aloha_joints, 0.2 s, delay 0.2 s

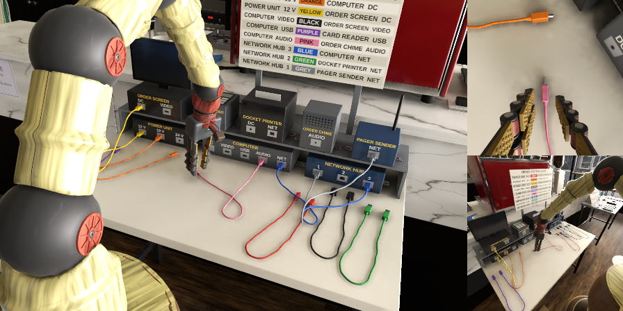R joints -29 31 30 79 16 34 -66, 585 363 37, 1 19 -98, 99 -12 -1, 32. Torso joints 171. Base. Camera -83 -434 682, 62 60 -51, 71 -70 3
[-0.513, 0.539, 0.530, 1.378, 0.279, 0.601, -1.158, 0.24, 0.171, 0.000, 0.000, 0.000]

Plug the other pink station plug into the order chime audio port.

[-0.514, 0.556, 0.541, 1.372, 0.291, 0.576, -1.170, 0.13, 0.171, 0.000, 0.000, 0.000]
